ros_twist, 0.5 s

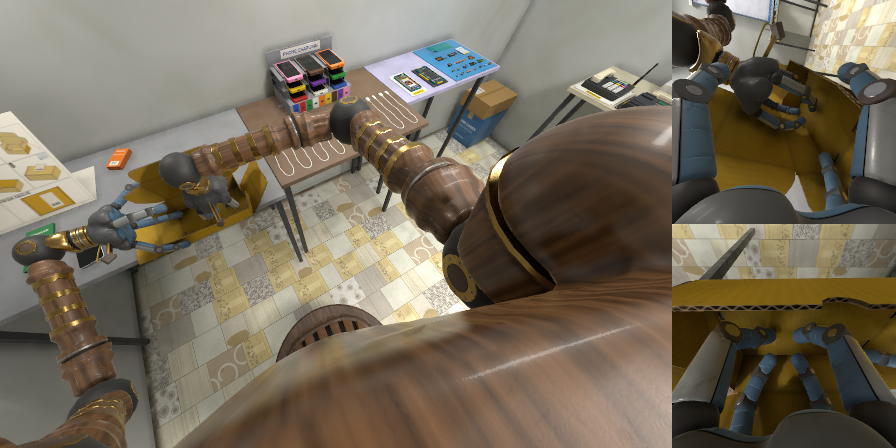R 674 139 848, 39 3 -92, 60 75 27, 39, tips 0 -29 178, 30 1 179, 0 30 179, -30 0 178. L 632 260 927, 9 -98 -18, -83 3 -56, 188, tips 0 104 179, 104 0 179, 1 -103 179, -104 0 179. Base. Head -26 61. Camera 90 -28 1497, 44 -22 -87, -44 -90 0

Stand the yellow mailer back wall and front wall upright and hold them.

right_twist: {linear: {x: 0.011, y: 0.005, z: -0.005}, angular: {x: -0.01, y: 0.26, z: 0.02}}
right_gripper: {position: 0.049}
right_thumb: {thumb_x: 0.000, thumb_y: 0.032, thumb_z: -0.008}
right_index: {index_x: -0.044, index_y: -0.006, index_z: -0.012}
right_middle: {middle_x: 0.000, middle_y: -0.007, middle_z: -0.002}
right_ring: {ring_x: 0.005, ring_y: 0.001, ring_z: -0.002}
left_twist: {linear: {x: 0.053, y: 0.004, z: -0.009}, angular: {x: -0.01, y: 0.12, z: 0.02}}
left_gripper: {position: 0.188}
left_thumb: {thumb_x: 0.000, thumb_y: 0.000, thumb_z: 0.000}
left_index: {index_x: 0.000, index_y: 0.000, index_z: 0.000}
left_middle: {middle_x: -0.002, middle_y: -0.002, middle_z: 0.000}
left_ring: {ring_x: 0.000, ring_y: 0.000, ring_z: 0.000}
cmd_vel: {linear: {x: 0.000, y: 0.000}, angular: {z: 0.000}}
head: {pan: 0.00, tilt: 0.00}
